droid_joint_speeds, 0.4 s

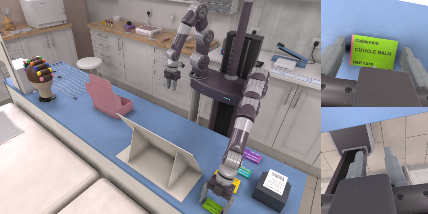R joints 22 -5 19 140 -1 27 -21, 255 -267 183, -1 0 -100, 0 -100 0, 34. L joints 11 88 -4 34 8 38 -17, 721 297 18, 42 0 -91, -2 -100 -1, 94. Torso joints 706. Base. Camera 1254 423 860, -65 -51 -57, -62 78 2

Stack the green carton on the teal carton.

[0.00, 0.00, 0.00, 0.00, 0.00, 0.00, 0.00, 0.64, 0.00, 0.02, -0.01, -0.02, 0.00, 0.02, 0.00, 0.30, 0.000, 0.000, 0.000, 0.000]
